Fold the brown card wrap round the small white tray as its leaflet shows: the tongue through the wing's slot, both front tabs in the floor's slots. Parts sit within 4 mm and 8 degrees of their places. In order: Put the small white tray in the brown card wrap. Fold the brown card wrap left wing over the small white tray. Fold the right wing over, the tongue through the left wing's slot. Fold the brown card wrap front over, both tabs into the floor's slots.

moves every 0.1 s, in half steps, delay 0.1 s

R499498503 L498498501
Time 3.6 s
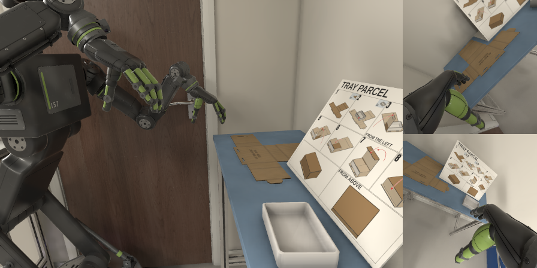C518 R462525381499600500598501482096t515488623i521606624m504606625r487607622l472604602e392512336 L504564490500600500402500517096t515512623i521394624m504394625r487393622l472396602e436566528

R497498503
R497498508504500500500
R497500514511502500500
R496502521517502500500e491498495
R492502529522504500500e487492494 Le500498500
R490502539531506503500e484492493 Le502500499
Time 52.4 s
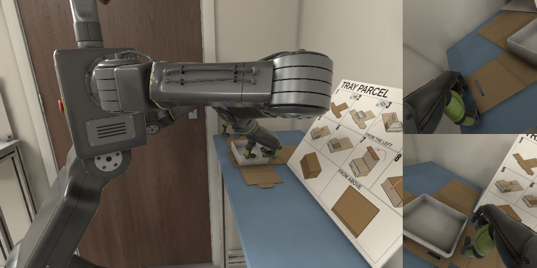C518 R544582431497597526599500510022t517521606i517572607m506544574r490540566l479539560e535513344 L533590511496599490400496499029t516483607i516422608m506456575r490459566l478461560e441568515

R494518500
R496526500499502498500
R496524500
R496524500
R497522499
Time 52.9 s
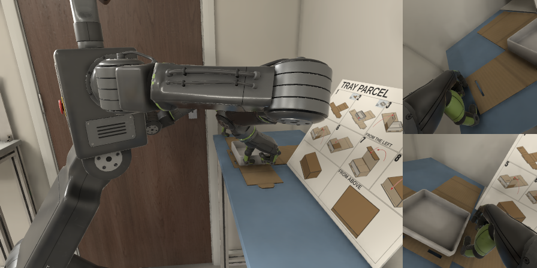C518 R543587431498597526600499509022t517521606i517572607m506544574r490540566l479539560e535517346 L533590511496599490400496499029t516483607i516422608m506456575r490459566l478461560e441568515

R498520501
R498518501
R497518499
R499518498
hold
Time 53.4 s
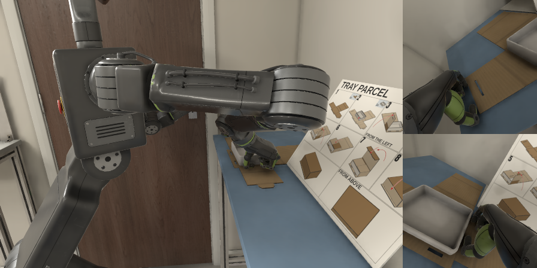C518 R542590431498596526600499510021t517522605i517573607m506544574r490540566l479539560e535519346 L533590511496599490400496499029t516483607i516422608m506456575r490459566l478461560e441568514

Rt500499503 Li500501500
Rt500498503i500500501
hold
L500502496
Rt500498504 L501502493500502500500
Ri500500502 L501502491i500501500
L500502489
Rt500498504
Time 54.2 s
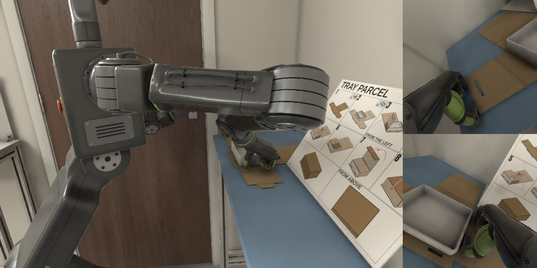C518 R543590431498596526600499510021t516522605i517572607m506544574r490540566l479539560e535518346 L533590511497599490400496499029t516483607i516423607m506456575r490459566l478461560e441569514

Rt500498504
hold
Rt500498504
L499500492
L499496492
Ri499502501 L499494492
L499490492
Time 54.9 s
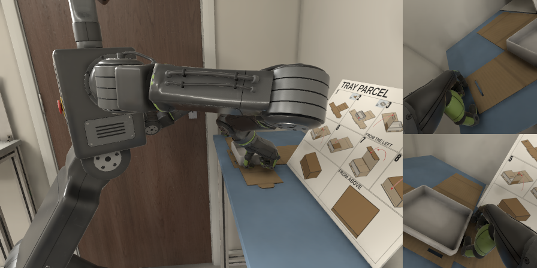C518 R543590431498596526600500510021t516521606i517571608m506544574r490540566l479539560e535518345 L533590511496599490400496499029t516483607i516422608m506456575r490459566l478461560e441569514

Rt501498504 L499482492
L500476489
L501472487
Ri499503500 L500466485i501503500
L501460480498504501500
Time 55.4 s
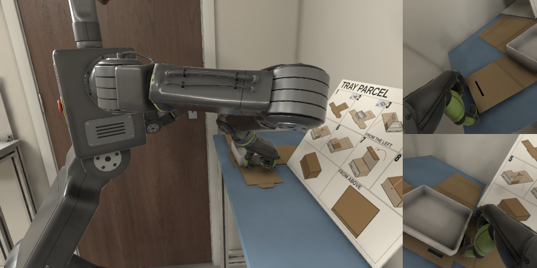C518 R543590431498596526600500510021t516521606i517572608m506544574r490540566l479539560e535518345 L532584510496599490400496498030t516483607i516422608m506456575r490459566l478461560e443567515

Rt501498505 L502458473
Rt502498505 L501456465i501503499
L501458459
Ri500499500 L501462454
Rt501501501i500498499 L500468452
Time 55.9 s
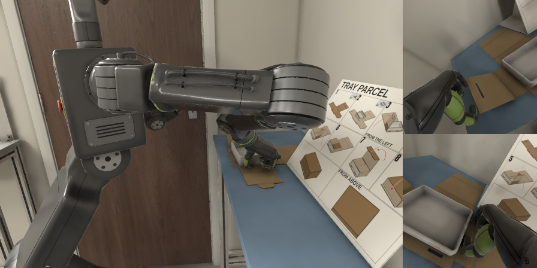C518 R543590431497596526600500510023t516521607i516574608m506544574r490540566l479539560e535518345 L533572503497599490400497499029t516483607i516423606m506456575r490459566l478461560e448563515

Rt501504499i501495498m500500498r500501498l500501498 L499474466t499506509i499492516
Rt501505498i501494498m500500497r500500497l501500497 L498478490t500510515i500488520
Rt500505500m500500497 L496488510499500503500t502510514i501490518
Rt500498502i499503501m500500502r500500502l500500501 L496508523495498504500t500506508i503495508
Rt500496503i499504502r500500502l500500502 L497520531490494506500
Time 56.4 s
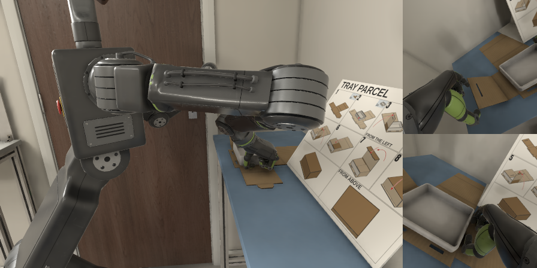C518 R542590431498596526600500510017t516525604i517569606m506544572r490540564l479539557e535519346 L532567503496599488400496498045t517494622i515413627m506456575r490459566l478461560e450561515

Rt500495504 L494528535486490508500i503501501
Ri499503502r500500501l500500501 L492532533482490509500t499502500i502500499
Rt500496504 L492538529480490508500i499497497
Ri499503501 L494546524475488508500
Rt500496504 L495554519471488509500i498497498
